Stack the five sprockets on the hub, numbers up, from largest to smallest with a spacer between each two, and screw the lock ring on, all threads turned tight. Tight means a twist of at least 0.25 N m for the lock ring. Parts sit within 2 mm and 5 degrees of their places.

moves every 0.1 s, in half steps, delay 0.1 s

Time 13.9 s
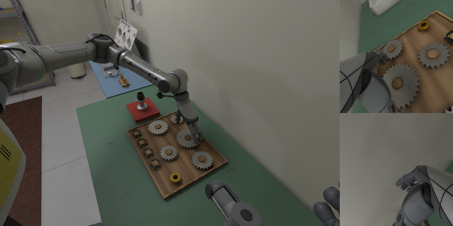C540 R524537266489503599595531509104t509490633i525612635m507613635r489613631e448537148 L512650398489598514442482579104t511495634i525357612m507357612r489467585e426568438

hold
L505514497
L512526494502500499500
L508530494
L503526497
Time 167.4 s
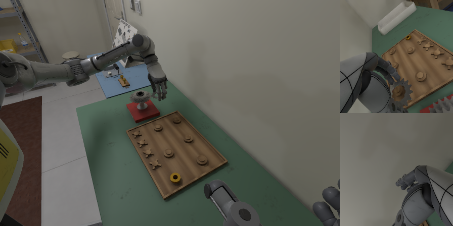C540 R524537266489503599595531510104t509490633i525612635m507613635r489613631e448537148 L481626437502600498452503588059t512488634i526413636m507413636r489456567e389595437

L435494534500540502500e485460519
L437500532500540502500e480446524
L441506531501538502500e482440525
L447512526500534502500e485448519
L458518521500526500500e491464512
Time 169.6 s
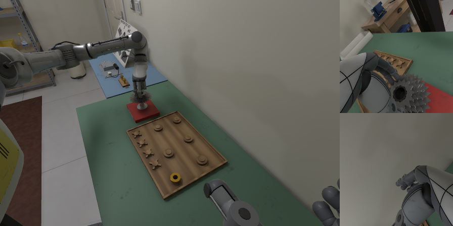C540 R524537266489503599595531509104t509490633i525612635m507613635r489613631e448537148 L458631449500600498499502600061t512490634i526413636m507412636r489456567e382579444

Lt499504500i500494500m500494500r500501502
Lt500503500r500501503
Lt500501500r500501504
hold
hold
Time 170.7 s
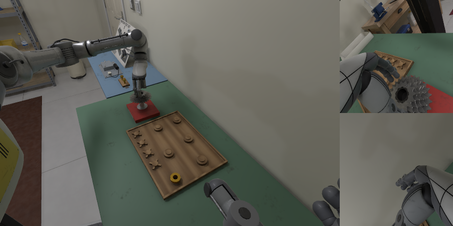C540 R524537266489503599595531509104t509490633i525612635m507613635r489613631e448537148 L458628449500600499500501600069t512492634i526406636m507406636r489457571e382576445

hold
L498498500
L496498499496500499500
L494498501490500500500e510494502
L491498502484500500500e512488503
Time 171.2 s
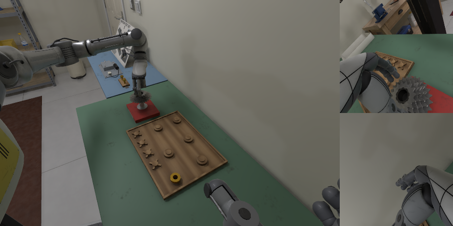C540 R524537266489503599595531509104t509490633i525612635m507613635r489613631e448537148 L458628449501600496500504600069t512492634i526406636m507406636r489457571e382576445

L491496502482500500500e514490503
L491496502480500499500e516498502
L491494502482500500500e516498502
L494498501485500501500e515500499
L496506499e512496501
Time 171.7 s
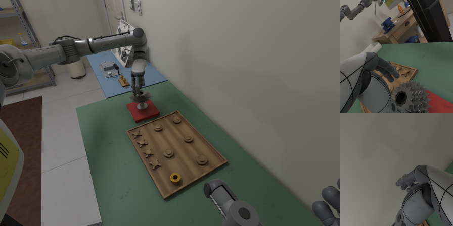C540 R524537266489503599595531509104t509490633i525612635m507613635r489613631e448537148 L457627449500598481499519598069t512492634i526406636m507406636r489457571e384574445

L499510496e508500500
L499506494e504498501
L498500491
L498498491
L498498491
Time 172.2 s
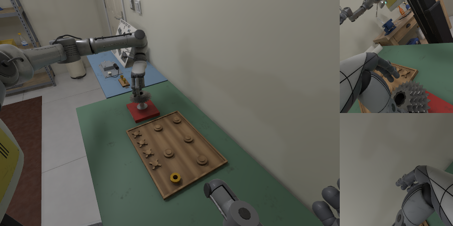C540 R524537266489503599595531509104t509490633i525612635m507613635r489613631e448537148 L456629448500598478500522598070t512492634i526406636m507406636r489457571e385573445

hold
L498496500
L500494502t501497500
L500490502
L498482500
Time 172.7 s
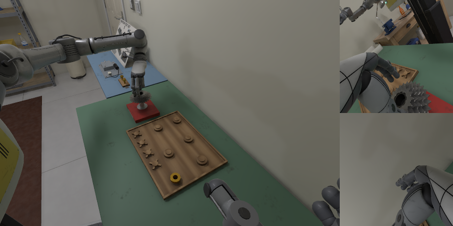C540 R524537266489503599595531509104t509490633i525612635m507613635r489613631e448537148 L456628448500598478500522598070t512492634i526406636m507406636r489457571e384573446

L500482500506500499500t500500499
L502492499516500500500t500501500
L507504497524500502500t500501500
L507506497526500502500
L504502499518500500500
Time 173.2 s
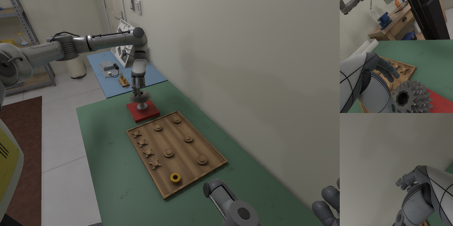C540 R524537266489503599595531509104t509490633i525612635m507613635r489613631e448537148 L458627449499600490500510600070t512492634i526406636m507406636r489457571e383570446

L500500500509500498500
hold
hold
L499498498
L502496492504500499500t501497500i500503500m500504500
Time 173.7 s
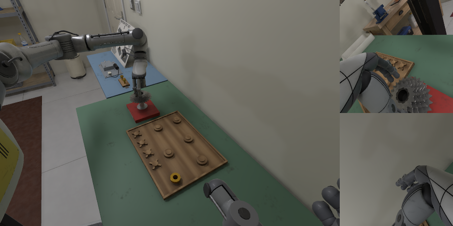C540 R524537266489503599595531510104t509490633i525612635m507613635r489613631e448537148 L458627449500600497500503600070t512492634i526406636m507406636r489457571e382569446

L504492482510502494500t501493500i500506500m500507500
L507490471515504489500t502490500i500510500m500510500
L508492459518506484500t501495500i500505500m500505500
L512494449521508480500t501496500i500505500m500505500
L516496442524508475500t500501500i500501500m500501500
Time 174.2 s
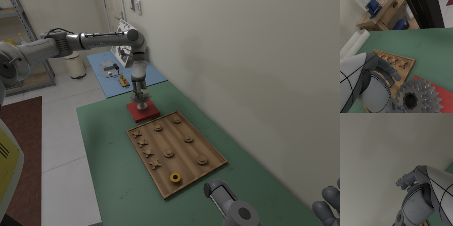C540 R524537266489503599595531510104t509490633i525612635m507613635r489613631e448537148 L461626443508599508502492600052t513484634i526415636m507415636r489457571e378566447

L519496437527508473500t500494500i499504500m500505499
L519498428525510473500t500499500i500502500m500501500
L523498421521512472500t500499500m500502500
L527502410519514470500t500501500m500499500
L531504403515516473500t500499500
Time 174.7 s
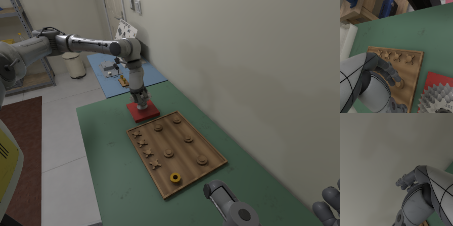C540 R524537266489503599595531510104t509490633i525612635m507613635r489613631e448537148 L467626426532591527507469595047t513482634i526418636m507418636r489457571e371564446

L536504400507516479500t500499500
L538506398501518486500
L540508400496518493500
L540508400493518496500
L538510400493516496500
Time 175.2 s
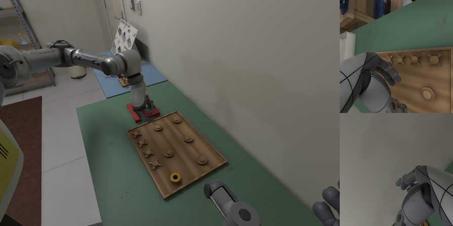C540 R524537266489503599595531509104t509490633i525612635m507613635r489613631e448537148 L476627403547584526515464592047t513481634i526418636m507418635r489457571e379577444

L538512400492516498500
L538514400490516506500
L541514403488516516500
L542518407486516523500e613542455
L541520411487514530500e615536449
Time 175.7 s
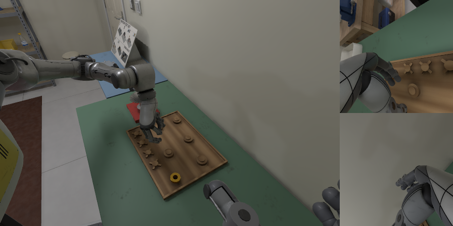C540 R524537266489503599595531509104t509490633i525612635m507613635r489613631e448537148 L488632374544589511531473591047t513481634i526418636m507418635r489457571e402591438

L538520416488512532500
L534520424492510535500
L531524427494508536500
L531532429496508534500
L530538435499508531500
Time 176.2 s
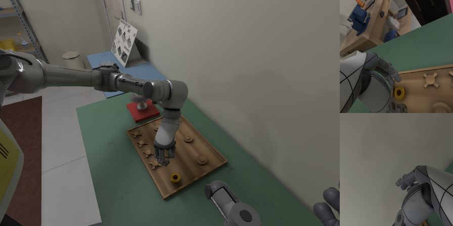C540 R524537266489503599595531509104t509490633i525612635m507613635r489613631e448537148 L496638354519598501544490589047t513481634i526418636m507418635r489457571e430597423

L525540446500506525500
L517540461501502515500
L508532475499500506500
hold
L498502500
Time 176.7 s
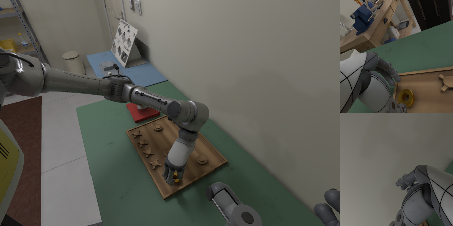C540 R524537266489503599595531510104t509490633i525612635m507613635r489613631e448537148 L501648341499600500549500587047t513481634i526418636m507418635r489457571e444600409

hold
hold
hold
hold
L497498503
hold
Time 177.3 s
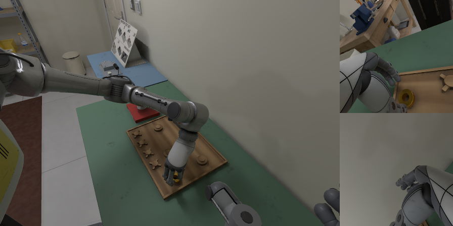C540 R524537266489503599595531510104t509490633i525612635m507613635r489613631e448537148 L501649341500600500549500587047t513481634i526418636m507418635r489457571e444601408

hold
hold
L498510501
L498522501
L498528501
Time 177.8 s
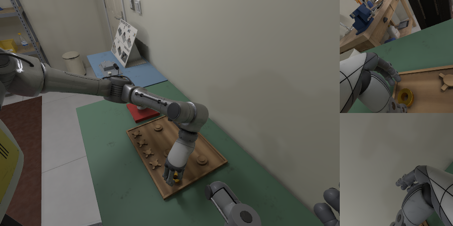C540 R524537266489503599595531510104t509490633i525612635m507613635r489613631e448537148 L501650342500600500549500587047t513481634i526418636m507418635r489457571e444601408

L498526501
L496520501
L496514501
L498508501
hold
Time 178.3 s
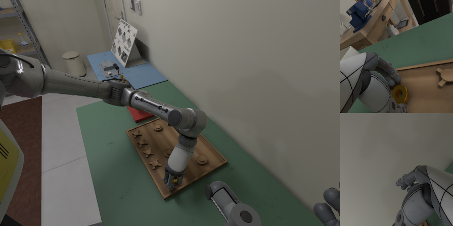C540 R524537266489503599595531510104t509490633i525612635m507613635r489613631e448537148 L501656341500600500549500587047t513481634i526418636m507418635r489457571e443604407

L498500501
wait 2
Lt501497500i500504500m500503500
Lt501495500i500506500m500505500
Li500506500
Lt501496500i500506500m500505500
Lt501496500i500506500m500505500
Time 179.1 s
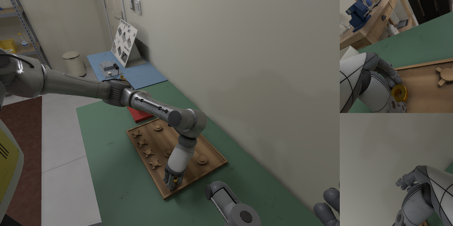C540 R524537266489503599595531510104t509490633i525612635m507613635r489613631e448537148 L501656342500600500549500587038t514477634i526424636m507422635r489457571e443604407

Li500506500m500505500
Lt500501500i500501500m500505500
Lt500495499i499503499m500502499
Lt501488498i499505498m500503498r500499497
Lt501485497i499507498m500503498r500500497
